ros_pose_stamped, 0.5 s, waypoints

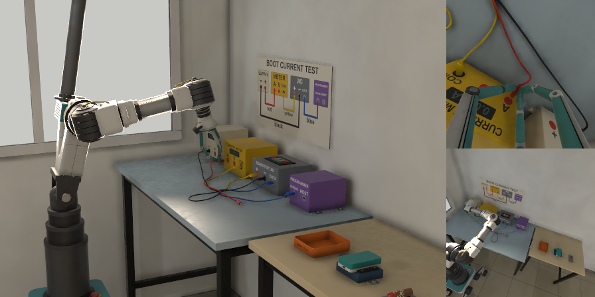R 661 98 51, 29 2 -96, -8 100 0, 4, tips 0 -17 198, 3 1 200, -4 1 200. Base. Camera -313 -2319 695, 37 90 -22, 92 -38 0
pose: {position: {x: 0.6609, y: 0.0975, z: 0.0510}, orientation: {x: -0.042, y: 0.988, z: 0.005, w: 0.147}}
gripper: {position: 0.0040}
thumb: {thumb_x: 0.0000, thumb_y: -0.0174, thumb_z: 0.1983}
index: {index_x: 0.0033, index_y: 0.0015, index_z: 0.1995}
middle: {middle_x: -0.0041, middle_y: 0.0009, middle_z: 0.1999}
base: {forward: 0.0000, left: 0.0000, turn_left: 0.000}

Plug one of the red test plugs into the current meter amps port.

pose: {position: {x: 0.6699, y: 0.0981, z: 0.0510}, orientation: {x: -0.041, y: 0.989, z: 0.008, w: 0.144}}
gripper: {position: 0.0170}
thumb: {thumb_x: 0.0000, thumb_y: -0.0031, thumb_z: 0.1941}
index: {index_x: -0.0178, index_y: -0.0105, index_z: 0.1885}
middle: {middle_x: 0.0180, middle_y: -0.0102, middle_z: 0.1888}
base: {forward: 0.0009, left: -0.0001, turn_left: 0.000}
